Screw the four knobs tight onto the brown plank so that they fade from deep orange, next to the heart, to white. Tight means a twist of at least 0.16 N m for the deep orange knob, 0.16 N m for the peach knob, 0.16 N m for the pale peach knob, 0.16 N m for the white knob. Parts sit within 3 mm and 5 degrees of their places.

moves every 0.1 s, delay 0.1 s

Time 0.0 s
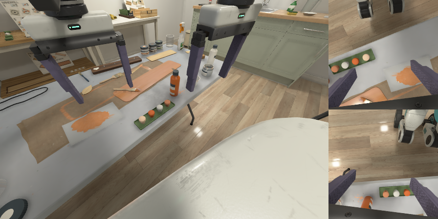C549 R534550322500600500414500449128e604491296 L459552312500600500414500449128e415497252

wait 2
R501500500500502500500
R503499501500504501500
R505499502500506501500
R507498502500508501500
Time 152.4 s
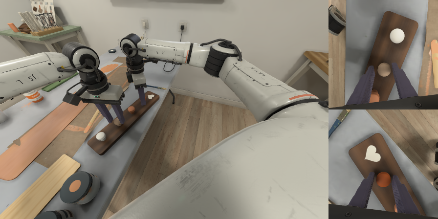C549 R472601354500600500531500405042e544537332 L450595318501600500400501510042e405526257

R507457497 L497451481500500500500
R513451495 L497458482
R518451493500500499500 L497469486
R518458494e514475498 L499482491
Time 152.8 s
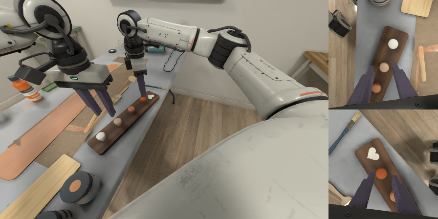C549 R475584353499600500531500405042e547530333 L448574311501600501400501510042e402516252

R513469495e511475497 L499493496
R508482497e508483497
R503493499 L500500501
R501499500
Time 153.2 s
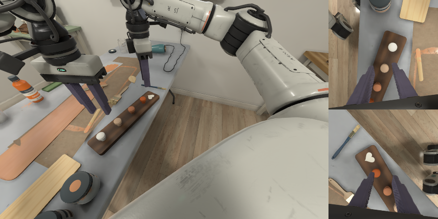C549 R481570351500600500531500405042e552520332 L448570309501600500400501510042e401514251

hold
hold
hold
hold
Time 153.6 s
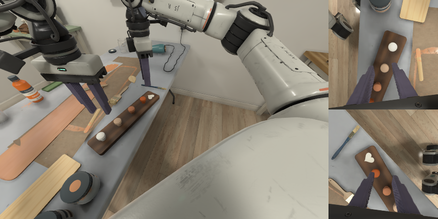C549 R481570351500600500531500405042e552520332 L448569309501600500400501510042e402514251

hold
hold
hold
hold
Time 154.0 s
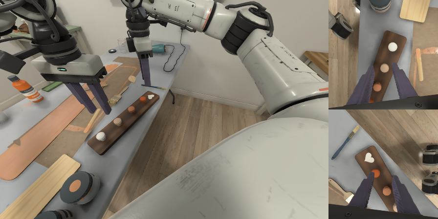C549 R481570351500600500531500405042e552520332 L448569309500600500400500510042e402514251

done
